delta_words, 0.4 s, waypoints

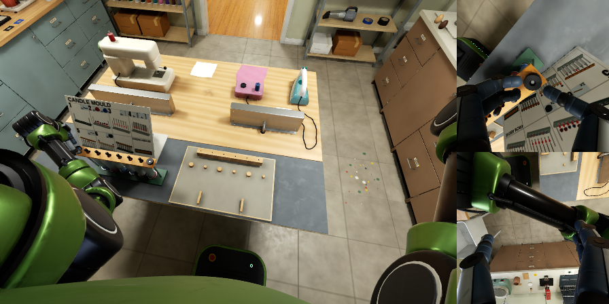R 373 182 66, 0 100 0, 18 0 98, 126, tips 0 -75 146, 12 74 147, -12 74 147. L -662 722 457, 1 100 -1, -52 1 85, 30, tips 0 23 128, 12 -23 129, -12 -24 129. Base. Head 10 59. Camera 1769, 0 86 52, 100 0 0

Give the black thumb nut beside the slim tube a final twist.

R right 0 L down 19 near 1 close 7t500496502i500505502m500505502 B500500500 E500500
